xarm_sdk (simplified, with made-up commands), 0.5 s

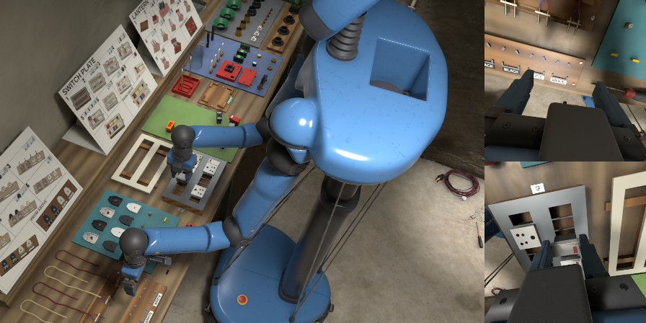R 425 37 96, 0 0 -100, 100 -7 0, 43. L 405 456 128, 0 0 -100, 0 -100 0, 94. Base. Camera 84 985 1508, 9 -61 -79, -95 -28 11
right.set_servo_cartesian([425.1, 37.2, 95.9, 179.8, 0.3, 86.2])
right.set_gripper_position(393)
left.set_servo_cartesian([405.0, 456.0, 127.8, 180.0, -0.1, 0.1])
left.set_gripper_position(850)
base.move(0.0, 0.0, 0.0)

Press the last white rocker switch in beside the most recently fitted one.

right.set_servo_cartesian([424.9, 36.7, 90.9, 179.8, 0.3, 86.0])
right.set_gripper_position(311)
left.set_servo_cartesian([404.8, 455.8, 128.0, 180.0, -0.1, 0.1])
base.move(0.1, 0.2, 0.0)
